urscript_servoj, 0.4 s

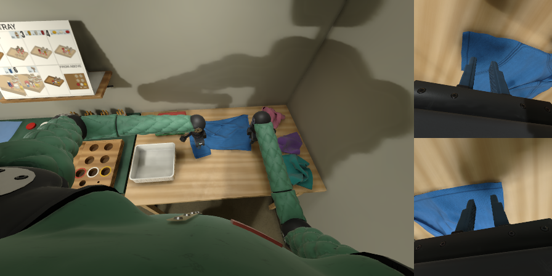R joints 13 9 -21 97 12 -101 -78, 706 -125 857, 8 1 -100, -98 -18 -8, 28. L joints 44 46 -81 110 50 -78 6, 595 180 861, 2 1 -100, 87 49 3, 24. Torso joints 932. Base. Camera 131 19 1678, 53 13 -84, 23 -97 0
servoj([0.2327, 0.1552, -0.3740, 1.6907, 0.2091, -1.7636, -1.3599]) # right
rq_move(190) # right
servoj([0.7685, 0.7999, -1.4065, 1.9215, 0.8692, -1.3691, 0.0975]) # left
rq_move(198) # left
set_torso([0.932])
set_base([0.000, 0.000, 0.0000])

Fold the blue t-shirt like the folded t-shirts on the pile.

servoj([0.1637, 0.1711, -0.3763, 1.7302, 0.1962, -1.7237, -1.3430]) # right
servoj([0.7105, 0.7797, -1.4368, 1.9514, 0.7484, -1.3731, 0.2174]) # left
set_base([0.000, 0.000, -0.0001])
